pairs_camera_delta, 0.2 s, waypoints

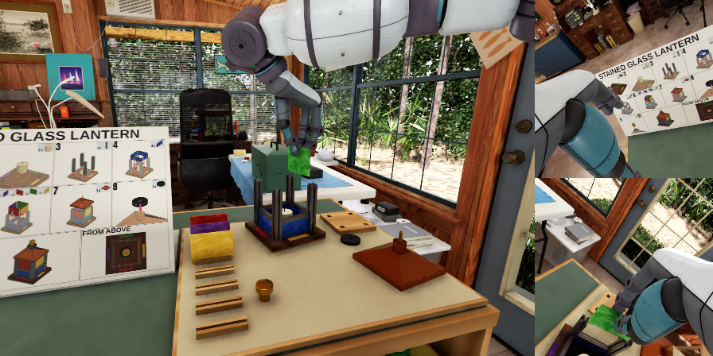R 72 -71 634, 6 95 29, 88 -19 44, 0, tips 21 48 153, 33 65 155, 9 67 154. L -364 -102 241, 0 97 26, 57 21 -79, 119, tips 22 14 152, 30 -130 154, 6 -130 154. Base. Camera 311, 0 -97 -26

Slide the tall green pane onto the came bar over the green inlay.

R: position x=+6 y=+5 z=+2 rotation rx=-0.2 ry=+1.5 rz=+0.0 thumb thumb_x=+2 thumb_y=+15 thumb_z=-5 index index_x=-1 index_y=-7 index_z=-3 middle middle_x=-1 middle_y=-8 middle_z=-4 | L: position x=+0 y=+0 z=+1 | base forward=+0 left=+0 turn_left=+0.0
